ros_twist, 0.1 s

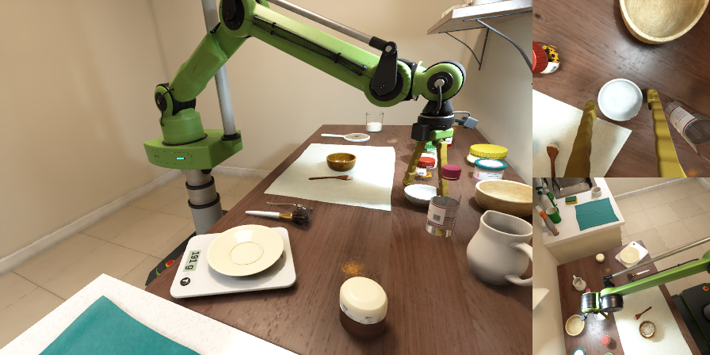R 229 935 35, 0 0 -100, 79 62 0, 96. Camera 900 858 357, -81 -43 -40, -43 90 -10

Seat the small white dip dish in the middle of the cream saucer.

twist: {linear: {x: 0.000, y: -0.001, z: -0.032}, angular: {x: 0.00, y: 0.00, z: 0.00}}
gripper: {position: 0.096}
